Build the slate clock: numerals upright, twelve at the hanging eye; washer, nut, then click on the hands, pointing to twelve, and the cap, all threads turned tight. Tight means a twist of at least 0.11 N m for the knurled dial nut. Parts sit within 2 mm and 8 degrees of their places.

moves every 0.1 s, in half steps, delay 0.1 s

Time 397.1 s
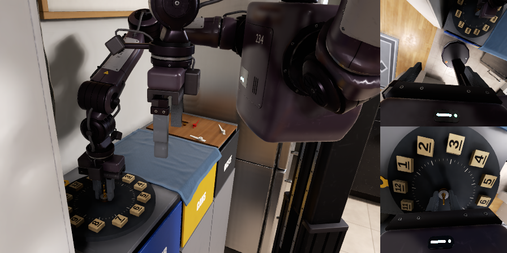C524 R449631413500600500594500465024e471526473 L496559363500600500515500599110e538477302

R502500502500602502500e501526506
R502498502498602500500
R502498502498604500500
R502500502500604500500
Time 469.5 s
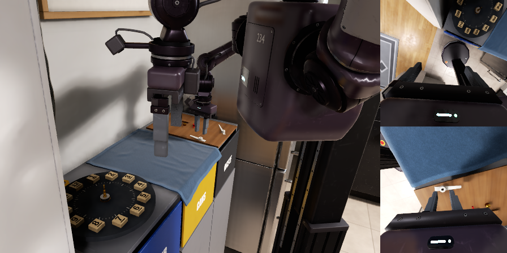C524 R519631527500600500420500560030e580520535 L496559364500600500515500599110e538477302

hold
R503498497
R505500495
R505508495e497508503
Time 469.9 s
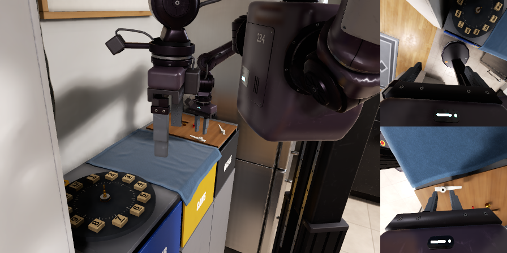C524 R519631527500600500420500560030e580520535 L496559364500600500515500599110e538477302

R503516497e495510503
R502520498e487506507
R502520500e487506507
R502518500e489508507
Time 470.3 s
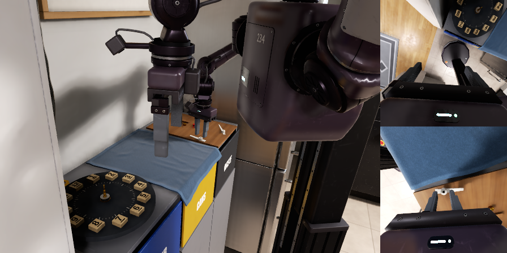C524 R519635527500600500420500560030e578521536 L496558364500600500515500599110e538477302

R502514500
R502510498
R502506498
hold
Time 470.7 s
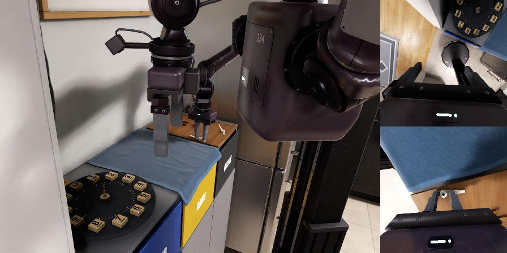C524 R519638527500600500420500560030e577522536 L496559364500600500515500599110e538477302

R502500498
R502500498500500500479
hold
hold
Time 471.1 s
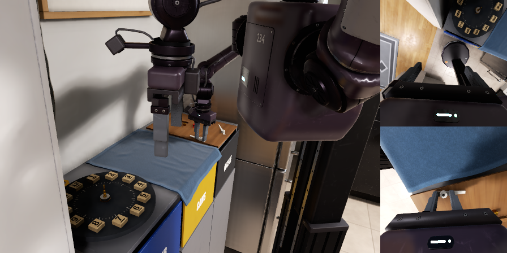C524 R519638527500600500420500560029e577522536 L496559364500600500515500599110e538477302

hold
hold
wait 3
R504482499
R502464500
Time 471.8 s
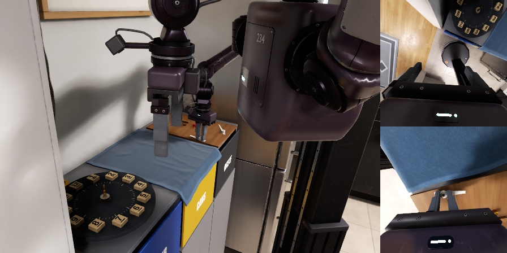C524 R519638527500600500420500560017e578522536 L496559364500600500515500599110e538477302

R495450497
R484444491e505494497
R456448485500498500500e476508511
R426458480500496500500e439518528
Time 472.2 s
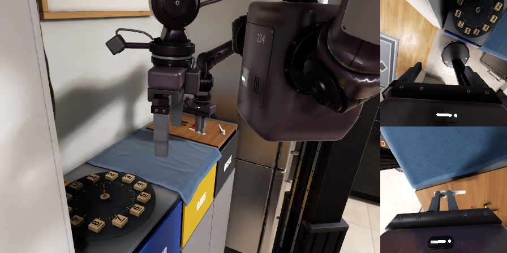C524 R516627526500600500420500560017e578521536 L496559364500600500515500599110e538477302

R402472475500496500500e406520537
R393484470500496500500e386516531
R392490465500494500500e380514523
R396492455
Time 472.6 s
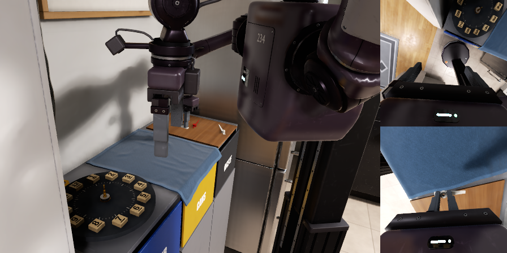C524 R494622520500600500418500557017e555524542 L495559364500600500515500599110e538477302

R407492441500496500500
R418490426500494500500
R433490412
R449492399500496502500
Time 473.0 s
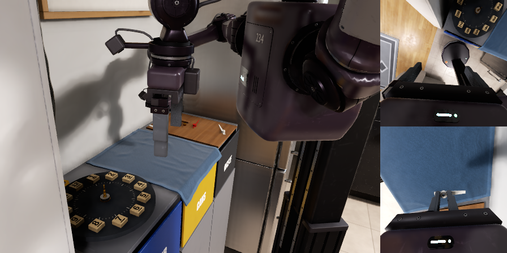C524 R473620506501600500416501554017e529525541 L496559364500600500515500599110e538477302

R464492391500494502500
R471492390e403498460
R477492388500496500500
R477490386500494500500
